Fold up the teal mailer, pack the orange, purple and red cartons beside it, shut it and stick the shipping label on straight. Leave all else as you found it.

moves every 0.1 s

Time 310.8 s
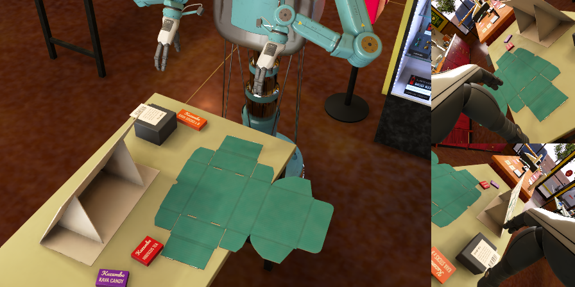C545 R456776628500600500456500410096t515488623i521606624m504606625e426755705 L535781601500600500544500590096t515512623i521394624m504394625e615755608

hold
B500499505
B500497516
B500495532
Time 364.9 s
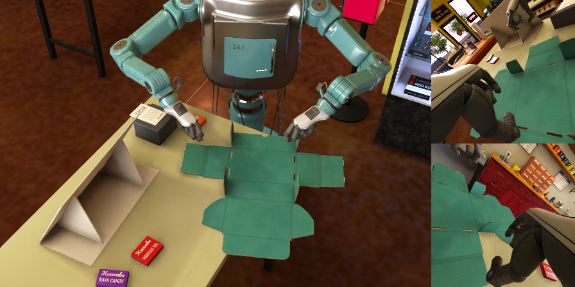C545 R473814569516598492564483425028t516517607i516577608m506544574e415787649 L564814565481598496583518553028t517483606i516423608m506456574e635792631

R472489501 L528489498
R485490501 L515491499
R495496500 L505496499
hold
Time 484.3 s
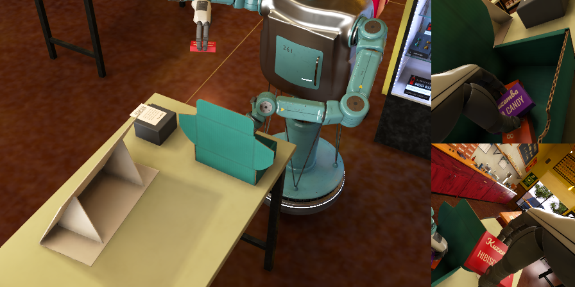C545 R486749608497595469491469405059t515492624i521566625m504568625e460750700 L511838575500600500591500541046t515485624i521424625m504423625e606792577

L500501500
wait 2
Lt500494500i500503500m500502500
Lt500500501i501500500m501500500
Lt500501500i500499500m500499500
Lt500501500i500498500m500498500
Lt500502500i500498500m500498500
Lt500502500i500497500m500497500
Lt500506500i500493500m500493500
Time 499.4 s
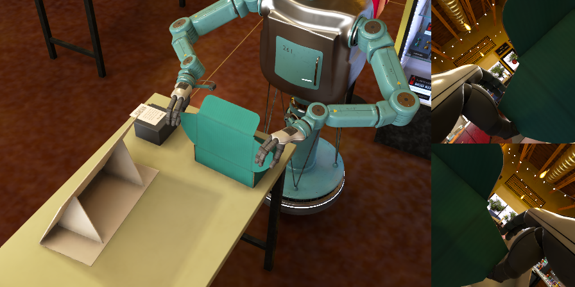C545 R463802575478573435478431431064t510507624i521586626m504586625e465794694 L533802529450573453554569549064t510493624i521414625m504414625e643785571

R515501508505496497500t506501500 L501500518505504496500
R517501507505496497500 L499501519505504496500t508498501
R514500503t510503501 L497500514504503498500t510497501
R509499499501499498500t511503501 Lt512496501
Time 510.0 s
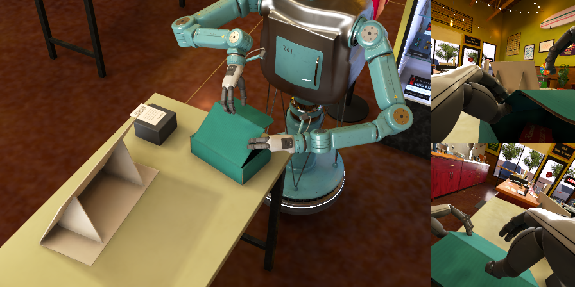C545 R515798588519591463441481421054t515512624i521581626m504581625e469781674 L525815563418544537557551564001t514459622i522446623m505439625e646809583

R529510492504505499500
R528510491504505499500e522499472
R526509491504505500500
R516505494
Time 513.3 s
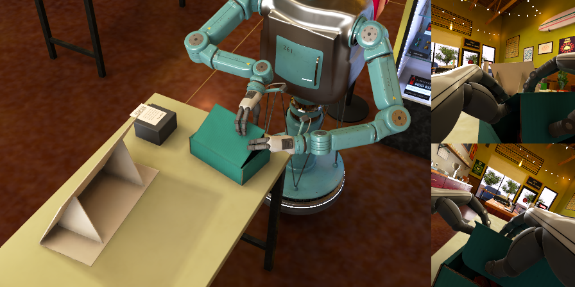C545 R523816578495581442443450435053t516513624i521581626m504581625e480791665 L525817563418543536556554563002t513460622i520446623m505439625e645812586

hold
Lm500519490
R499502499499501501500t498503500 L500506502
R500507501497501503500 L501509503499501500500
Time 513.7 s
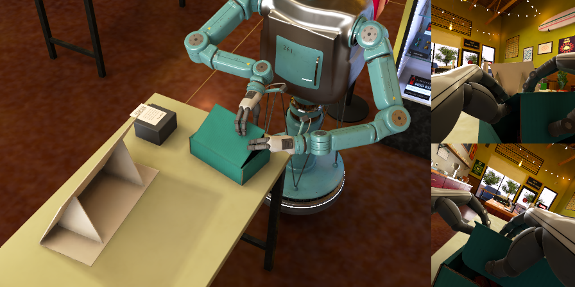C545 R523816578495581442443450435053t516513624i521581626m504581625e480791665 L525817563418543536556554563002t513460622i520446623m504438625e645813586

R502513502495500505500t498502500 L503514504497501502500
R503517504493500506500 L503517504497500502500i500506498m501519491
R503517504493500506500 L503517503497500502500
R502511502496500504500 L502514502
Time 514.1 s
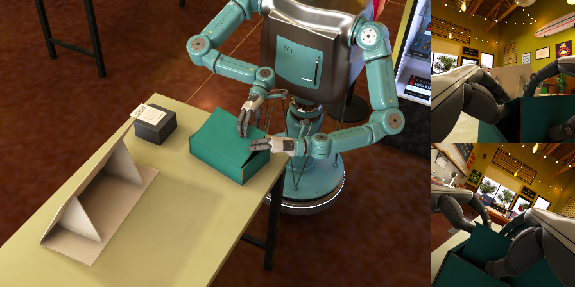C545 R524821580489575435447440440053t515514624i521581626m504582625e481796667 L526820565415541533552562559003t511461622i520448623m503438625e643821594

Lt507475488i500510495m502514496
Rt498497500 L501511500
Rm500497500
Rt498495500
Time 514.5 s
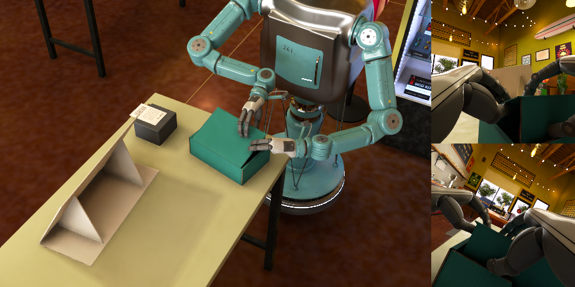C545 R524821580488574434448439441050t515517624i521581626m504583625e482797667 L527820565414540533552562559002t512459622i522448623m505437625e643822595

R499503499501500499500t498494500m500496500 L500507501t503487495i499505497m500508497
R499500500503500497500t498494500 L500503500t500501500i499500500m500501500
R499498500506500496500t498493500e496493499 L500501500501501498500t500501500i500499500m500499500
R500497501508500494500t498494500 L501499500t500501500i500499500m500498500
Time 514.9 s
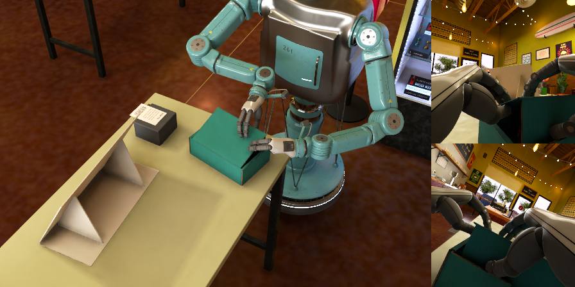C545 R524821580491577437446443438054t515513624i521581626m504582626e481796667 L527820565415541533553561559005t511462623i521447623m505437626e644821594

R500497501509500492500 L502498499t501501500i500498500m499497500
R499498500510500491500m500496499 L503497497t501501499i500498500m499497500
R499498500511500491500t500504500i500498500m500497499e497491498 L506496495t504510500i500488502m500492500
R500498500512500490500t502509500i500495500 L509495493t506514500i500486502m500491500
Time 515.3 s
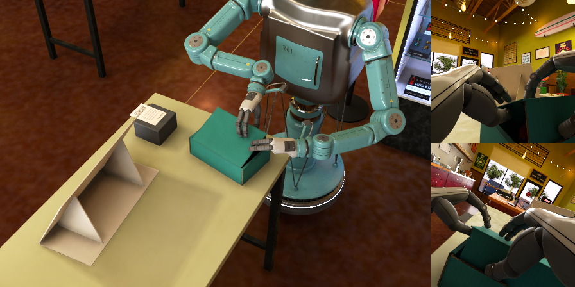C545 R524819580500585448440458431058t514509624i521581626m505583625e480792666 L528819564415541534553561559016t510469623i522442623m504432626e645820593

R500498500511500490500 L512495490t507514501i500487502m500495500
R500498500510500491500t501500500i500502500m500498500 L516495486t506510501m500499500
R500497500510500491500 L522492484t502503501m500502500e515492497
R500497499510500492500m499498500 L529485484t499498500i499498500e522487495
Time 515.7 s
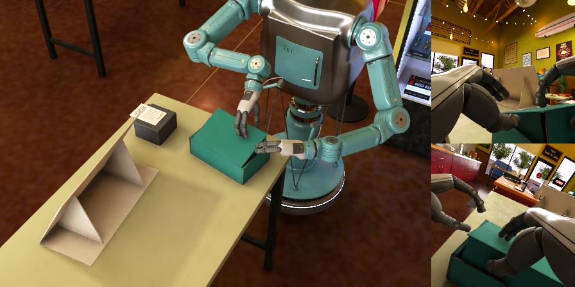C545 R524818581512592462436477427052t515514624i521580626m505583625e479790665 L535816558416541534553560559039t517483624i522430625m504427626e649818592

R500497499507500494500m499497500 L526484488t498496500
R500498500503500497500 L513492495
R500500500
Rm500498500
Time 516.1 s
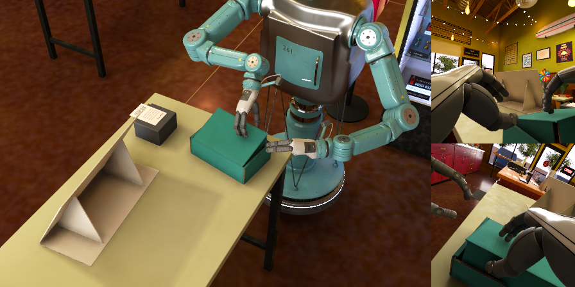C545 R525818581517593467435486425053t515513624i521581626m504581625e479788665 L542812555416541534553561559035t515479624i521428625m504428626e654815591

hold
R501503501501499499500
R502509504504498497500
R503513505506498495500
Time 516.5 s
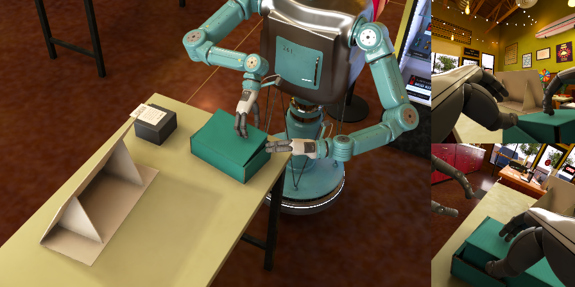C545 R525819582519593470436488424053t515513624i521581626m504581625e479789665 L541812555416541534553561559035t515479624i521428625m504428626e654815591

R502513504507499494500e499501502
R501513502507499494500
R500513500506500495500
R500512500505500495500m500500501
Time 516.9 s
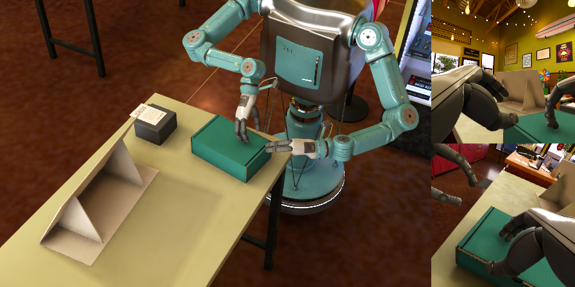C545 R526824583527594479436501423053t515513624i521581626m504580625e479790666 L541812555416541534553561559035t515479624i521428625m504428626e654815591

R500509500505500496500
R500510501504500497500
R501511501503500498500m500501502
R502499501m499502502
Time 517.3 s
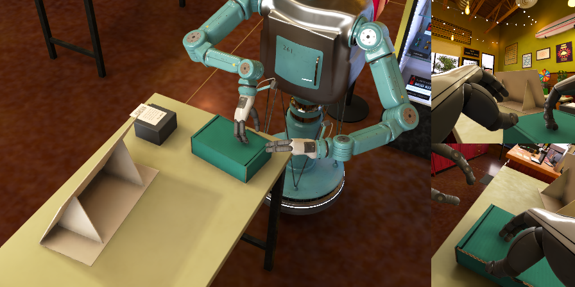C545 R526824583529594481436504423053t515513624i521581626m505579624e479790666 L542812556416541534553561559035t515479624i521428625m504428626e654815591

R502478501
R501469500
R500478500
Rm500500499
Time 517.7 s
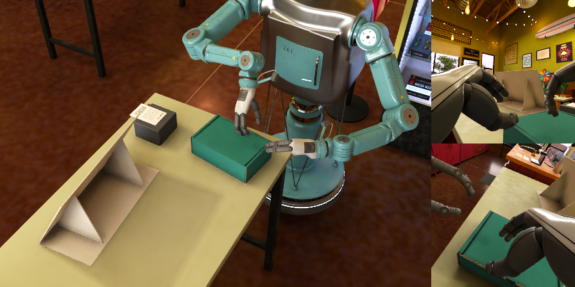C545 R526816583530594483437507423054t515513624i521581626m504582626e479786664 L542812555416541534553561559035t515479624i521428625m504428626e654815591

hold
hold
R488493511501493502500t500505500i500495500m500495500e487491512 L499496500500504493500t500495500i500504500m500504500
R475488523502486505500e475486525 L498493499500507486500
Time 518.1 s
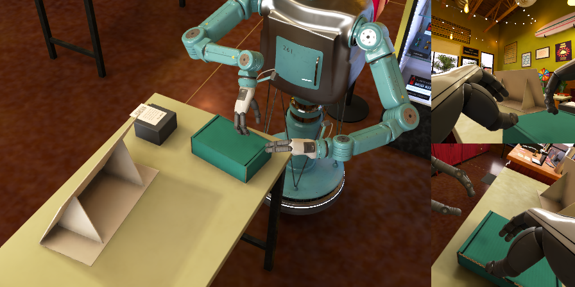C545 R524815585530594485439507421052t515513624i521580626m504581625e477785665 L541812556418544536557559558033t515478624i521429625m504429626e655813589

R467488529502483506500t500505500i500495500m500495500e472487534 L499491498499508483500t500499500i500499500m500501500
R467493530502482506500t500504500i500494500m500495500e474491538 L499492498499508482500t500493499i500504499m500503499
R467495531502482506500t500504500i500494500m500495500 L499492497498508482500t500499500i500502500m500501500
R467497531502482506500t500504500i500494500m500495500 L498492497498508482500t500495499i500504499m500503499
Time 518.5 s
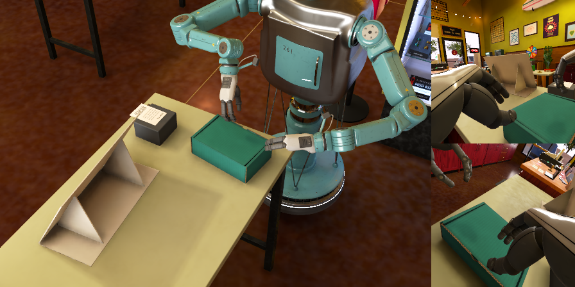C545 R510811598524597494461504408039t515519624i521573626m504574625e466780681 L541809555436564544576542549024t515472624i521433625m504433625e653797578

R466497531502483507500t500504500i500494500m500495500 L497492497497508483500t501489497i500507499m500504499
R467498531501483507500t500504500i500494500m500495500 L497492497497509483500t500502500i500499500m500499500
R467498531500483506500t500504500i500494500m500495500 L497493497496509483500t500505501m500498501
R467499532500482506500t500505500i500494500m500495500 L496493497495508483500i500496501
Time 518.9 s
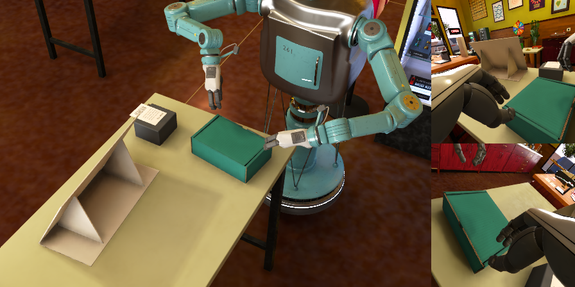C545 R496810611515599500485502401028t515524625i521566626m504568625e459778699 L541807554460579547590523537022t515471623i521434625m504433625e644788572

R466499532500482507500t500505500i500494500m500495500 L496494496495508483500
R467499531499483507500t500505500i500494500m500495500 L496495495495509484500
R467499531499483506500t500505500i500494500m500495500 L496497495494509484500
R468499531499483506500t500505500i500493500m500495500 L496498495493508484500
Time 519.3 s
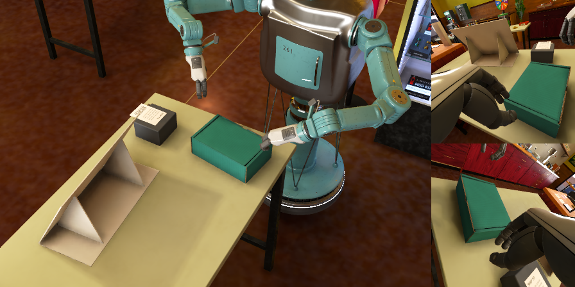C545 R483810623507600501507501400017t516529625i521559626m504562625e458776716 L541805552483588545596506526026t515474624i521433625m504433626e632779569

R473499526499486505500t500505500i500493500m500495500 L496498495493508484500
R481500518499490504500t499505500i500494499m500495500 L496499495493509484500
R490500509499494502500t499505500m500495500e501495511 L496500495492509484500
R496500503t500505500m500495500 L496501495491508485500
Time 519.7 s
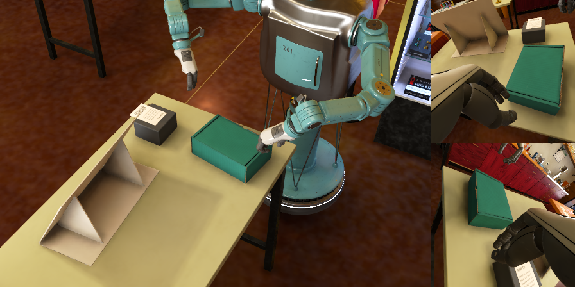C545 R473809633500600500525500403003t515535625i521551625m504555626e459774726 L540805549513593535597482513026t515474624i521433625m504433626e618771569

Rt500506500m500495500 L496501496491508485500
Rt500506500 L497502496491508485500
Rt500504499i500498500m500498499 L496503496490509486500
Rt501513495i499491497m500495498 L497503496489509486500
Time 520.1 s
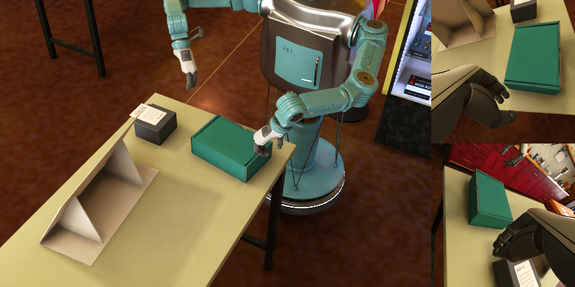C545 R473809633500600500526500403000t515540625i522552626m504551625e459773726 L540806547536591519593463505026t515474624i521433625m504433626e604765573

Rt503523490i498484493m501492496 L497503497489508486500
Rt502516494i498489495m501495498 L497504497489508487500
Rt502508497i499494497m500499499 L497505497489509487500
Rt501501499i500499499m499501500 L497506498488509487500
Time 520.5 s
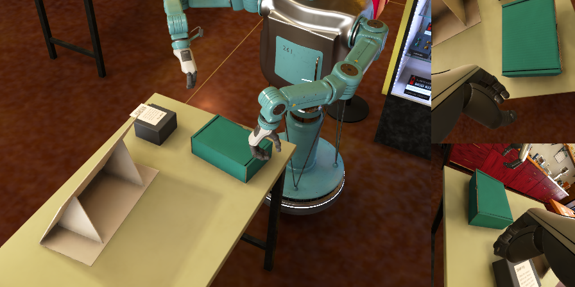C545 R473809633500600500526500403000t514543624i520550625m505549625e459773726 L539807545555584500584445501026t515474624i521433625m504433626e593762578

Ri501498499 L497506499487508488500
L498507499487508488500e488497509
L499508500487509488500
L498507501488508489500
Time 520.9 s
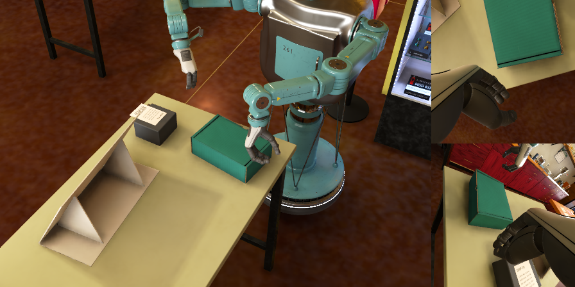C545 R473809633500600500526500403000t514542624i522551625m504549625e459773726 L539809543567570477573432503026t515474624i521433625m504433626e588761582

Rt500502499 L498507502490507492500
L500505501492505494500
hold
L500501500
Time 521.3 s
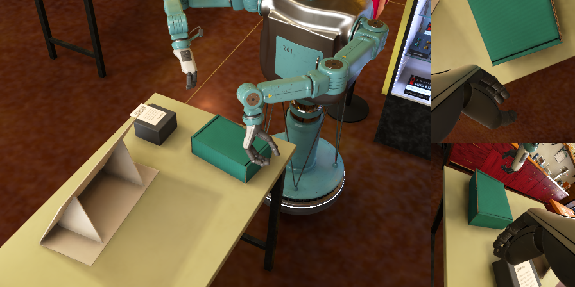C545 R473809633500600500526500403000t514541623i522551625m504549625e459773726 L539811543571561465566426507026t515474624i521433625m504433626e586762583

L499500500500500500500
hold
L500500500
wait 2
R501500501
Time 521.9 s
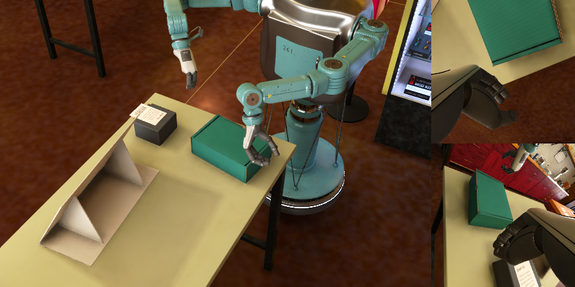C545 R473809633500600500526500403000t514541623i522551625m504549625e459773726 L539811543571561465566426507026t515474624i521433625m504433626e586762583

hold
hold
hold
B501499497
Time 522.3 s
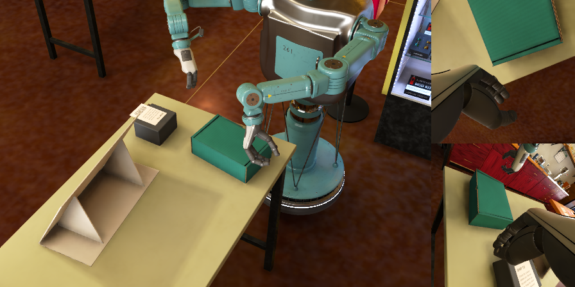C545 R473809633500600500525500403000t514541623i522551625m504549625e459773726 L539811543571561465566426506026t515474624i521433625m504433626e586762583

B503494488
B506487474
B509481461
B511475450
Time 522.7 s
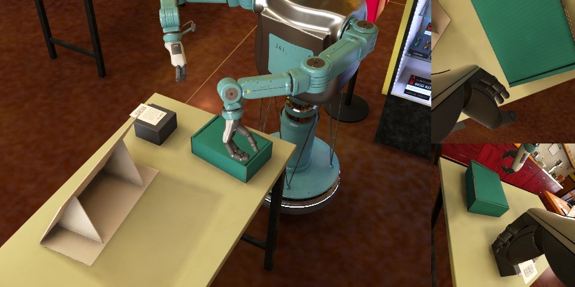C545 R461809646500600500517500401000t514541623i522551625m504549625e456773737 L518811550568561458567426500026t515474624i521433625m504433626e573762585

B513470441
B514466433
B515464428
B516463426
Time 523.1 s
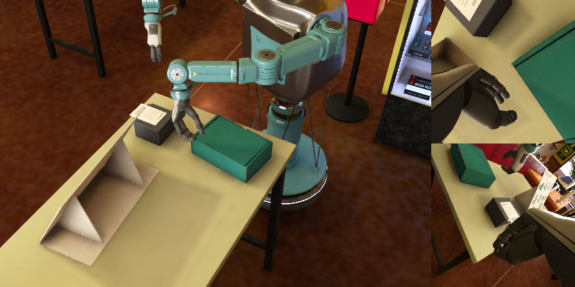C545 R437809679500600500496500400000t514541623i522551625m504549625e451773768 L473811574558560445565425487026t515474624i521433625m504433626e536762595

R500500500 B515463427
B515465430
B514467436
B512471443
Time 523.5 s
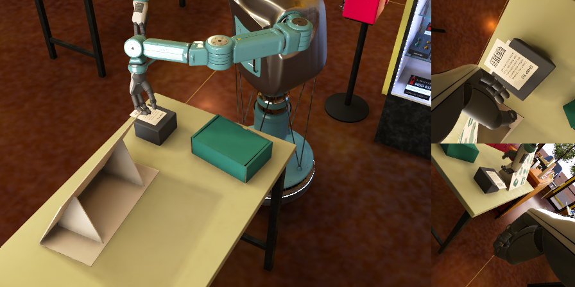C545 R421809716500600499475499403000t514541623i522551625m504549625e453773801 L434811606545560434561425473026t515474624i521433625m504433626e499762615

B510477453
B508483464
Rt501503499 B505489477
B502495490
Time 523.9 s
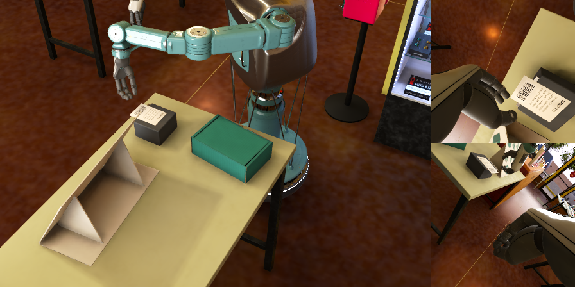C545 R416810735500600499466499406000t514541623i522551625m504549625e458773819 L419811624538560430558425468026t515474624i521433625m504433626e481762629

Rt501503500
hold
hold
hold
